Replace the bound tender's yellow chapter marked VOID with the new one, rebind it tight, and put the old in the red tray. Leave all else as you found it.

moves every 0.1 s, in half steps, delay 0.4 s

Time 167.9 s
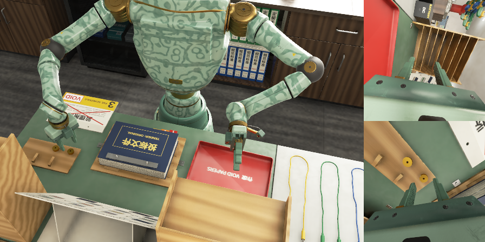C549 R393773458500600501568500573040e377712528 L549750416489519403496402481050e614701484

R501520503
hold
hold
R500498500500500500460
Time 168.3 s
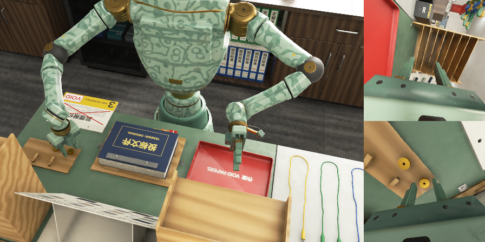C549 R393783457501600500569500573040e379717527 L548751416489519403496402481050e614701484

hold
hold
hold
hold
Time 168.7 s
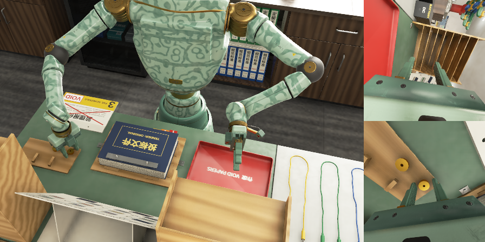C549 R393784457500600500568500573029e379717527 L549750416489519403496402481050e614701484

hold
R507468499500482500500
R514436496500460500500
R523426494500434500500
R533432493502410501500
R541440488502400501500
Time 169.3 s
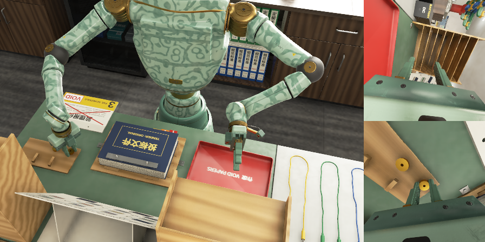C549 R394782457500600500564500577023e379716527 L548751416489519403496402481050e614701484

R550448486500398500500
R563460484500398500500
R572472479502398501500e535512460
R583486476502398501500
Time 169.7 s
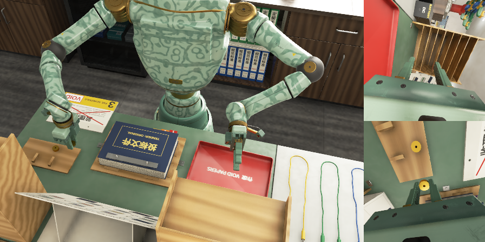C549 R400767455500600500507500600023e379712524 L548750416489519402496402481050e614701484

R593496474501400498500
R597500475501400498500
R597500475500398500500
R597500475500398500500
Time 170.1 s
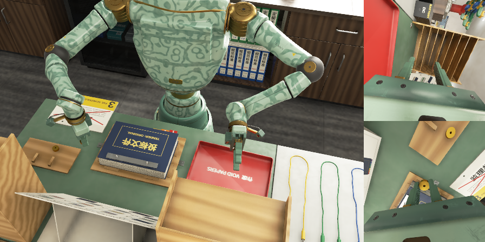C549 R416760451500600500434500575023e386713516 L549750416489519402496402481050e614701484

R595502474498398499500
R598502473498398499500
R598500473500398500500
R597500475500398500500
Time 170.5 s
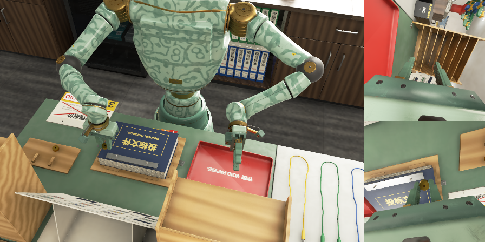C549 R438761445500600501400500507023e400717505 L549750416489519403496402481050e614701484

R590500475498406499500e586510475
R555498486498442499500
R518498496498480499500
R500500500
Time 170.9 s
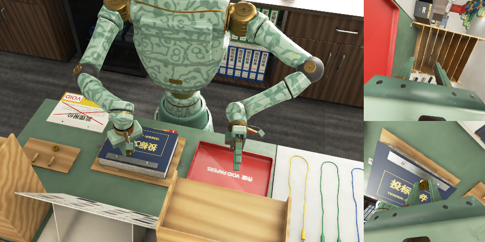C549 R459761439500600501425501434023e418719497 L549751416489519403496402481050e614701484

hold
hold
hold
R506506497500494500500
